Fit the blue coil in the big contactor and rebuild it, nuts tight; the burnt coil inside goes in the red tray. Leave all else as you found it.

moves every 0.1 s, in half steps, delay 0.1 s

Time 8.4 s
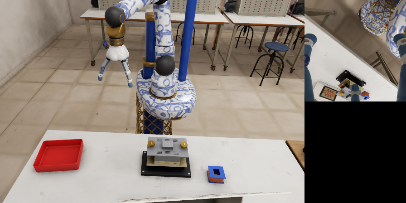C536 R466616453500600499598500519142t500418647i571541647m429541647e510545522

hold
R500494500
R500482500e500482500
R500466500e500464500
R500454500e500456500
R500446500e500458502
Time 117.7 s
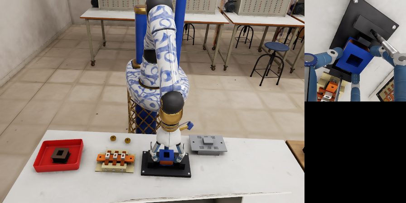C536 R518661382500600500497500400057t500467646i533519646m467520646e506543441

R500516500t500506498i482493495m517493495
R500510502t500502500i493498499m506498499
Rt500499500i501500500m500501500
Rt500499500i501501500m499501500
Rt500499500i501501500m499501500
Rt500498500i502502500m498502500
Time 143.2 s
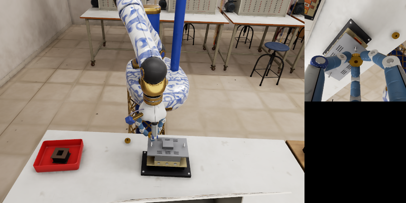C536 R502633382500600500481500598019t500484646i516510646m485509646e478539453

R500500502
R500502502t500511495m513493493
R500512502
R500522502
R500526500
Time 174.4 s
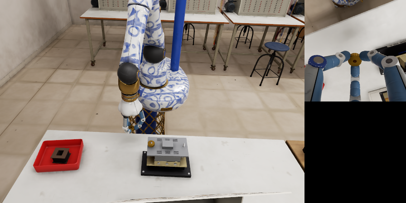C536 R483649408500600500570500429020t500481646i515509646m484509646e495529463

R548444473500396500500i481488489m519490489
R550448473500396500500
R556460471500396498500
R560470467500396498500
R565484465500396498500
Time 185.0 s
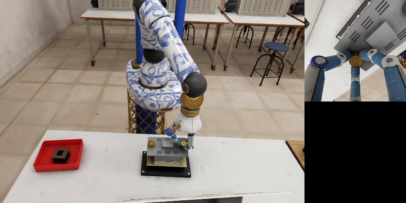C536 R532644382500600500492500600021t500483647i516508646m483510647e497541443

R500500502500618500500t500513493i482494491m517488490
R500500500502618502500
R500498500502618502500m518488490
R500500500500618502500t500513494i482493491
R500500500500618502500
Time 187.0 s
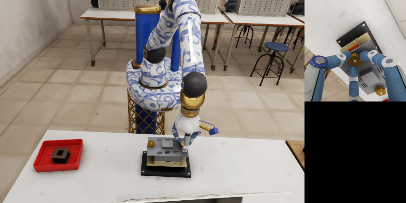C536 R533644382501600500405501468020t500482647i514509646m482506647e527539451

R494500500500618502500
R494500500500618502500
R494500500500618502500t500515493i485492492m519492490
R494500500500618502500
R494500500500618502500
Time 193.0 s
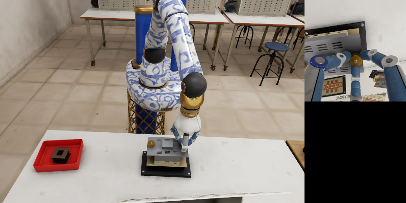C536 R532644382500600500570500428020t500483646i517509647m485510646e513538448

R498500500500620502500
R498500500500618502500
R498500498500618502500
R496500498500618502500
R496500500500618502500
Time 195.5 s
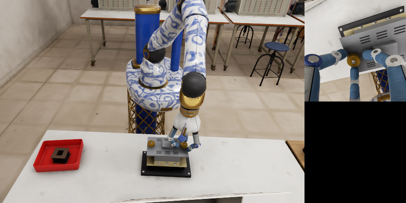C536 R532644382500600500418500558037t500473646i522513646m476513646e532540452

R500500500500382500500
R500498500500382500500
R500498500500382498500
R500500500502384498500
R500500500502382498500
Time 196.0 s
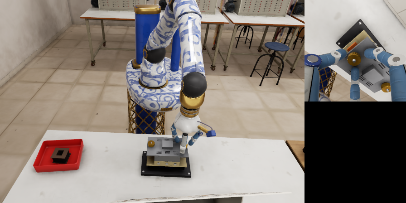C536 R532644382500600500412500452039t500473646i524514646m476514646e524538450

R500500500500382498500
R500500500500382498500i500500501m499502501
R500500500500382498500
R500500500500382498500
R500500502500382498500
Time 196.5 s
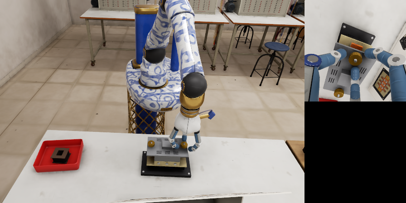C536 R532644382500600500505500400039t500473646i524514647m476514647e517538449

R500500500500382498500
R500500500500382500500e482502496
R500500500500382500500
R502498500500382498500
R500498500500384498500
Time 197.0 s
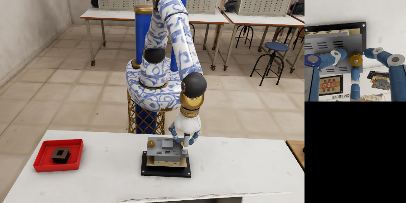C536 R532644382500600500587500451039t500473646i524514647m476514647e512538448

R500500500500384498500
R500500500500382498500
R500498500500382498500
R500500502498382500500
R502500502498382500500t500502501i497498500m503498500
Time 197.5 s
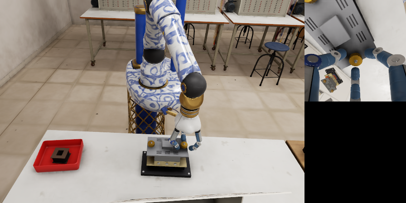C536 R532644382501600500583499556039t500473646i524514647m476514647e504539445

R502498500500384498500t500504501i495497500m504497500
R500498500500382498500t500505500i495497500m505497500
R498500500500382498500t500506500i495497500m505497500
R500500500500390498500t500506500i495497500m505497500
R500500500498432498500t500505500i495497500m505497500
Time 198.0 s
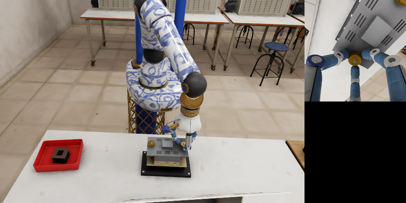C536 R532644382500600500485500599028t500478647i519511647m481511647e496542443

Rt500501500i494497500m505497500
R500500502500498500500t500504498i495497498m505498498
R500500500t500510496i489493494m511495494
Rt500515493i483490489m517492490
R500500500500508500500t500516492i482489488m518491489
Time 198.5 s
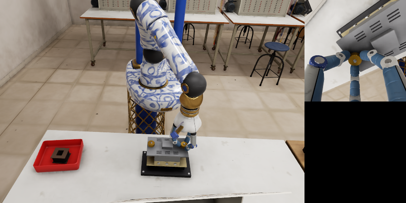C536 R532644382501600500457500590021t500481647i515509647m484508647e494543442

R500500500500550500500i483489489
R500498500500594502500
R500498500500614502500t500514493m517490490
R500498500502618500500
R500498500502618500500
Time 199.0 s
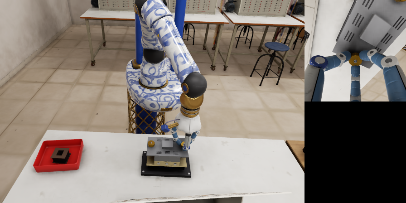C536 R532644382500600499514500599019t500483646i516508647m485510646e498541444

R498500500500618502500
R498498502500618502500
R498498502502618502500i481491489m516488490
R498500500502618502500
R500500500500618502500
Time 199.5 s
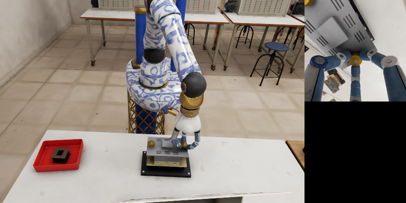C536 R532644382501600500595500531019t500483646i516509647m485510646e506539446

R500498500500618502500
R498498500500618500500
R498500500500618500500
R498500500500620502500
R498500500502618502500
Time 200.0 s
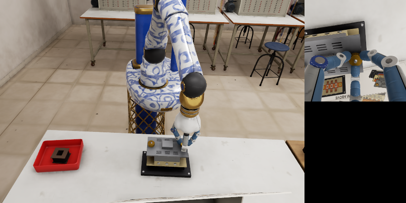C536 R532644382501600499570499428019t500483646i516509647m485509646e513538448

R498500500500618502500
R498498500500620502500
R498498500500618500500
R498500500500618500500
R498500500500618502500
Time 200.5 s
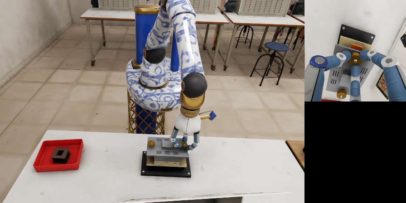C536 R533644382501600500456500410019t500482646i516508647m485509646e522538450

R496498500500618502500m515489491
R496498500500620502500
R498500500500618502500
R498500500500618502500
R496498500500618502500
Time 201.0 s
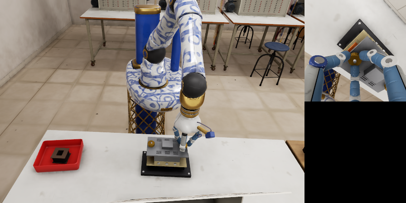C536 R533644382501600500400501500019t500482646i515508646m484508646e530540451

R496498500500618502500
R496498500500618502500
R498498500500618502500i483491490
R498498500500618502500
R496500498500610502500t500511495i487493493m513492493
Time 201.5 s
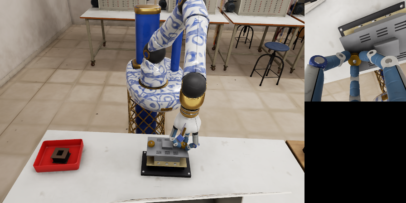C536 R533644382501600500447500585019t500482646i515508646m484508646e536542453

R496498498500568502500t500504499i495498498m504497498
Rt500499500i500501500m499498500
Rt500498500i500502500m498498500
R498500500500490500500t500498500i501502500
R500502500500450500500t500497500i502502500m499498499
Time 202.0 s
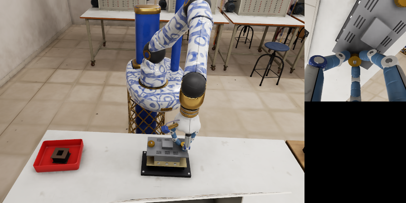C536 R532644382500600500497500600023t500480647i516508646m482512647e541544453

R500502500500406500500t500495500i506503500m496500499
R500500500500386500500t500494500i507504500m494503499
R500500500500384498500t500504500i497498500m500501500
R500500500500382498500t500512500i490495500m500501500
R500500500500390498500t500512500m500501500
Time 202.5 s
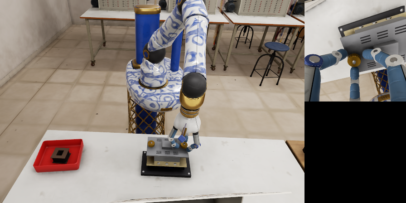C536 R532644382500600500425500567033t500475647i521512647m477512646e534541452

R500500502500432500500t500501499i499499499m504499499
R498500504500476500500t500505495i496497495m510495496
Rt500511493i490492492m516491493
Rt500514493i487491492m515491493
R500498502500510500500t500514493i487491492m514492493
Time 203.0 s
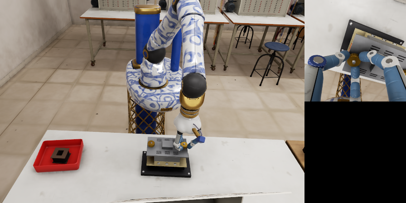C536 R532645382500600499402500519021t500480646i514508645m483510645e530540452

R500498502500550500500t500515492i487491491m514491492
R500498502500594500500i486491491
R500498502500614500500
R498498500500618502500t500509496i489498495m504490497
R500498502500618502500t500510495i487501494m504486495
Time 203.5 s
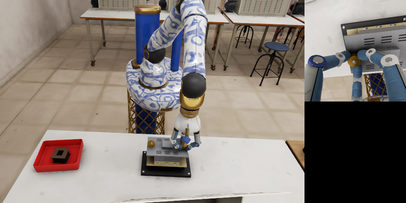C536 R532645382501600499429501570019t500482645i515503644m488514644e534541452

R502498502500610500500t500511495i486502494m505483494
R502498500500568500500t500510496i487504496m503483495
Rt500511495i487502495m504480493
R504498498500504500500t500513494i486501495m505477492
Ri485501494m506476491
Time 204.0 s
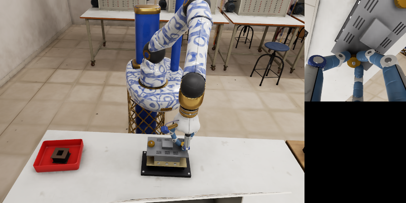C536 R532645382500600500496500600019t500482645i513504644m488516644e541543453

Rt500510495i489501495m507483493
Rt500503499i496501499m502495499
Rt500499500i501500500m499500500
Rt500498500i501501500m498500500
R504498500500498500500t500498500i501501500m497499500
R502500500t500498500i501502500m497500500
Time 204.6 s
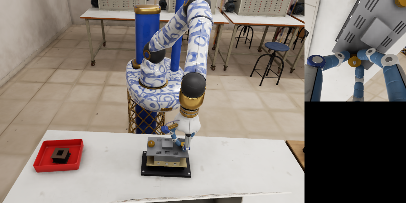C536 R533644382500600500496500600023t500480646i516504644m487518644e541543453

Rt500495500i504505500m494501500
Rt500495501i506508501m492499502
Rt500495501i506508502m493497502
R500496500500496500500m495497502
R500488500500484500500
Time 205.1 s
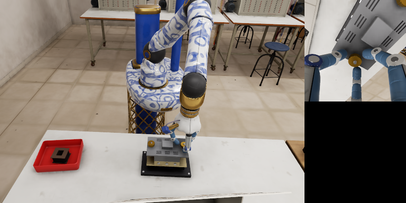C536 R533645382500600500495500600036t500474646i523512646m479515646e541543453

R500478500500464500500m498499500
R498460500500436500500
R494450500500412500500
R476460502502398498500
R456476499502392498500
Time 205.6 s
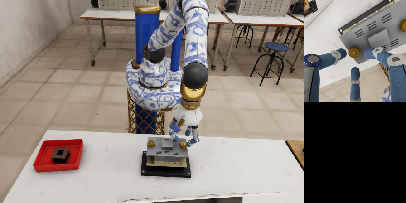C536 R530635382500600500435500576038t500473647i524513646m476514646e533538456

R440492499500390498500
R434502501500388500500
R430506503500388500500
R430506503500390498500
R434504501500394498500
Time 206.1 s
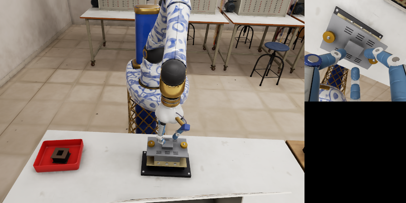C536 R514635383500600500400500492039t500473647i524513646m476514646e522535455

R442504501500406500500
R458506501500432500500
R472504502500456500500
R488502500500478500500
hold
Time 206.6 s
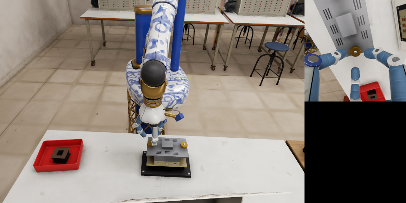C536 R502636383500600500427500432039t500473647i524513646m476514646e513534454

hold
hold
R500510500
R500524498
R500530500
R500530500t500503500i498499500m502499500
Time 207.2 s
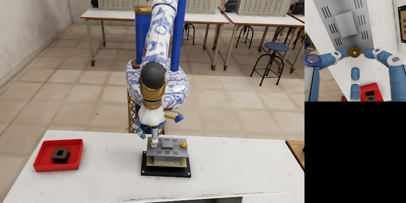C536 R502638383500600500427500431039t500473647i524513646m476514646e513535452

R500524502t500508500i493496500m507496500
R500520502t500512500i490494500m510494500
R500510500t500512500i490494500m510494500
Rt500501499i498499499m502499499
Rt500506496i494496496m506496496
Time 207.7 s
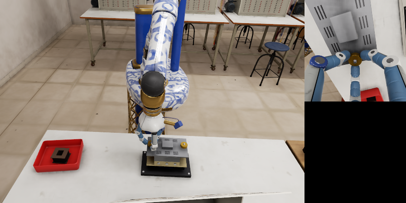C536 R503644383500600500427500432022t500481648i517509647m484510647e513537450

Rt500512493i486492491m514492491
Rt500516492i482490489m518490489
Rm517491490
R498498500500524500500
R498498500500566500500i484490490
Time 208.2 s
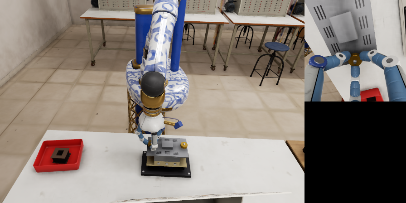C536 R502645383500600500423500437020t500482646i516508645m485509645e513537449

R498498498500596502500m515490490
R498498498500606502500e534506498
R498498498500608502500i482494490m513488491
R498498498500608502500
R498498498498608502500
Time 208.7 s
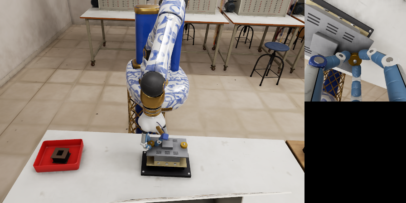C536 R503645383501600500403500526020t500481646i517505645m487511645e521539449

R498498498500608502500i480496490m511485491
R500498500500608502500t500515492i482500492m511482490
R500498500500608502500i481503492m509478490
R502496502500584500500i484503494m508476490
R502498502500540500500i484504495m507474490
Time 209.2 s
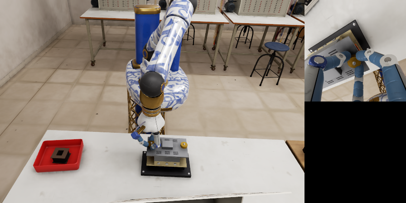C536 R502645383501600500459500591018t500482646i514502643m489516645e527541448

Ri485506495m506473490
R506498500
R506498500500500500500t500516492i489501495m507474489
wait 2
Rt500508496i495500498m507490495
R508498500500498500500t500499500i499500500m500499500
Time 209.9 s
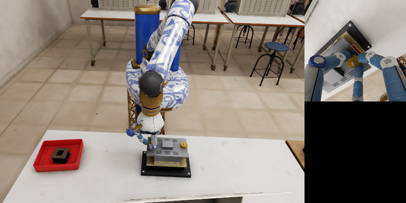C536 R501645383500600500469500595017t500482646i511507644m489516645e529542448

Ri500501500m499500500
Rt500498500i500501499m497499500
Rt500498500i500501499m497499500
Rt500497500i500501499m497500500
Rt500494500i506505501m492500501
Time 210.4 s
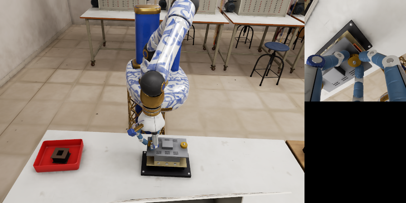C536 R502644383500600500468500595024t500479646i515508644m487517645e529542448

Ri509507501m490498501
R500500500i509507502
R500496500t500498501i505503502m496498501
R500484500i501500501
R500464500t500494500i504501500m495501500
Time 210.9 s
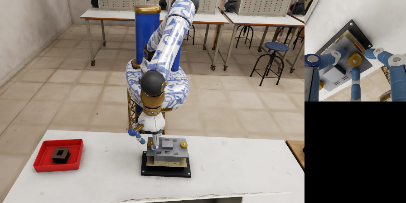C536 R503644383500600500468500595040t500473646i524515647m477515646e529541448

R500438502t500490500i509504500m490504500
R500416508t500486500i513507500m487507500
R500402522
R500398530t500494500
R499404536
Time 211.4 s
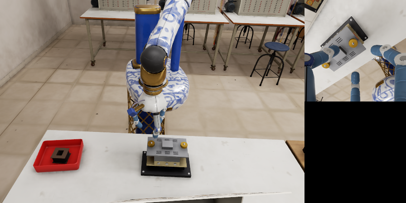C536 R502623386500600499468501595067t500458647i536521647m465521647e526535458

R502420534
R502444524m499500500
R500466514
R500486506
R500496502
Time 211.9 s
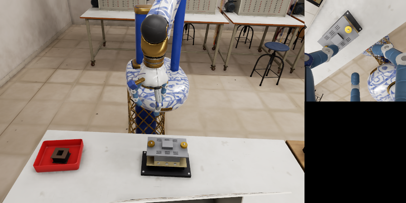C536 R502607393500600499468501595070t500457647i537521647m463521647e521528470

hold
hold
hold
hold
hold
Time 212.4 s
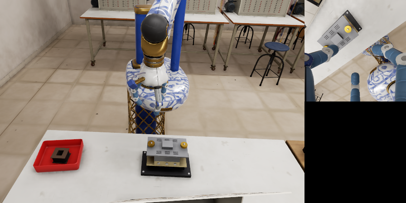C536 R503607393500600500468500595070t500457647i537521647m463521647e521528470

hold
hold
hold
hold
hold
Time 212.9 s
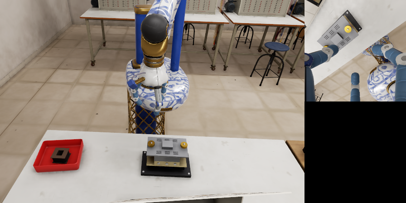C536 R503607393500600500468500595070t500457647i537521647m463521647e521528470

done
